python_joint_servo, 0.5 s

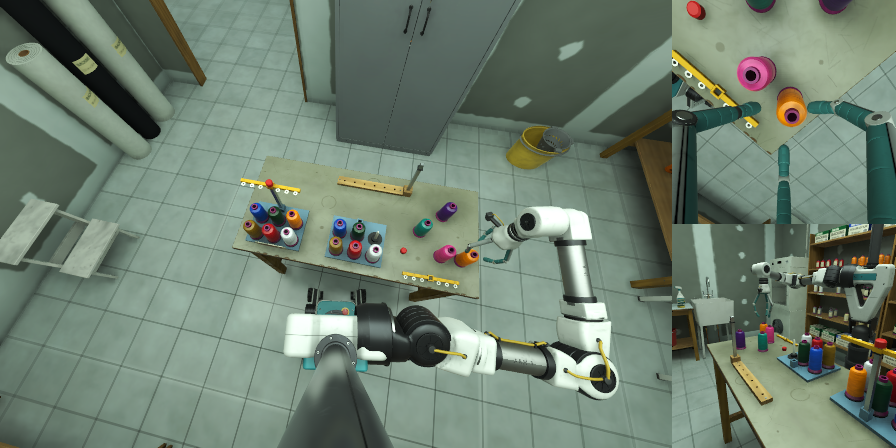R joints 116 105 -101 108 -92 102 -93, 316 -532 169, 0 1 -100, 11 -99 -1, 65, tips 0 -39 199, 34 20 200, -34 19 199. Torso joints 334. Base. Camera 71 -10 1033, 36 2 -93, 3 -100 -1
arm.servo_j([2.022, 1.840, -1.766, 1.891, -1.607, 1.787, -1.623])
arm.gripper.move(0.065)
arm.move_thumb(0.000, -0.039, 0.199)
arm.move_index(0.034, 0.020, 0.200)
arm.move_middle(-0.034, 0.019, 0.199)
torso.move(0.334)
base.move(0.000, 0.000, 0.000)

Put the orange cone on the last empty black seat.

arm.servo_j([1.992, 1.857, -1.794, 1.857, -1.637, 1.729, -1.673])
arm.gripper.move(0.066)
